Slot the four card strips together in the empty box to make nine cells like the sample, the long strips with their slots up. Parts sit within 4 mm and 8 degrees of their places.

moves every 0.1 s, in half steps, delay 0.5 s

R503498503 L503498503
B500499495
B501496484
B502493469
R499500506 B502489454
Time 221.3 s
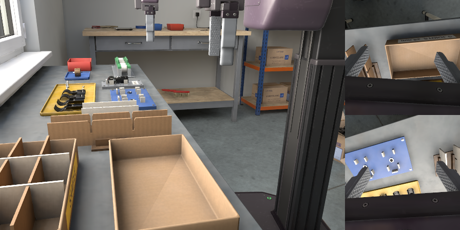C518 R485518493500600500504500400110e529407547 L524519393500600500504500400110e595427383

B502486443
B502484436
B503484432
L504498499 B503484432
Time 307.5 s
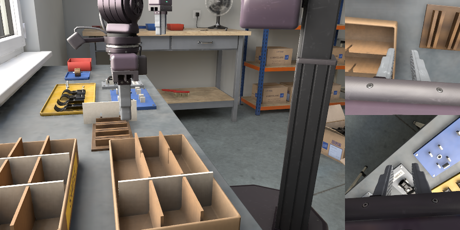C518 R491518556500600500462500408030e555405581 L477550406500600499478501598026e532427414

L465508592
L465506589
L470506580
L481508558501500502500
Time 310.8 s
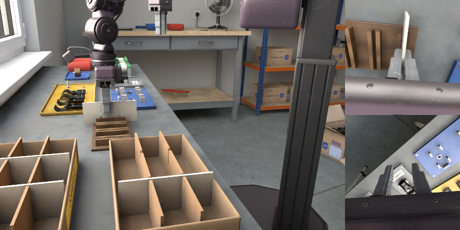C518 R491518556500600500462500408030e555405581 L457564455500600500477500597003e505444424

L524460451e548516458
L533476436e550512461
L538484427e550478479
L542486416e550454492
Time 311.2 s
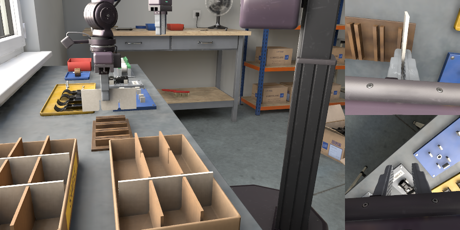C518 R491518556500600500462500408030e555405581 L457552454500600500477500597003e512440420

L545490410
L545496410
L546500412
L545498410
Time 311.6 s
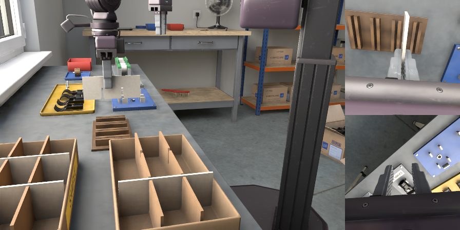C518 R491518555500600500462500408030e555405581 L463545443500600501477499597003e524439412

L544496412
L544498412
L544500412
L542506413
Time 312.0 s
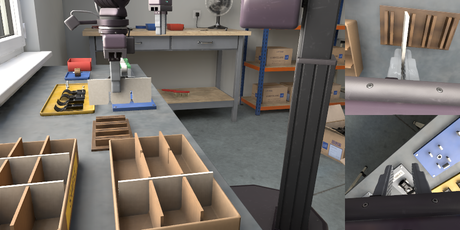C518 R491518556500600499462500408030e555405581 L470543425500600500478500597003e532431412

L542508413
L544510412
L538510427
L527510451
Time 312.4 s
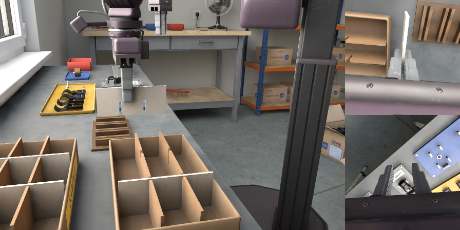C518 R491518556500600500462500408030e555405581 L480543405500600500477500597003e540425413

L515506474
hold
hold
hold
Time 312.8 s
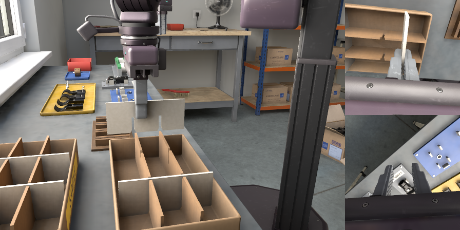C518 R491518556500600500462500408030e555405581 L489545385500600500477500597003e542425412

hold
L503506500
L506514501
L504518502
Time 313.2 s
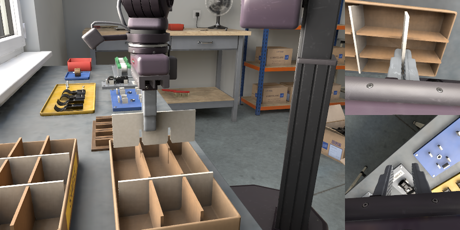C518 R491518556500600500462500408030e555405581 L492547378500600500477500597003e542426411

L501520502
L501520502
L503518500
L503520500
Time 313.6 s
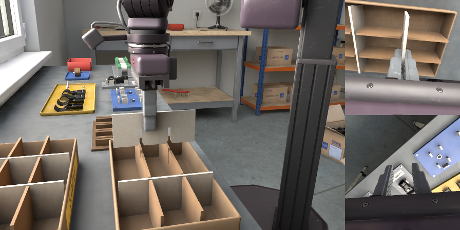C518 R491518556500600500462500408030e555405581 L492548378500600500477500597003e541427411

L503524500
L503526500
L503526503
L501524502
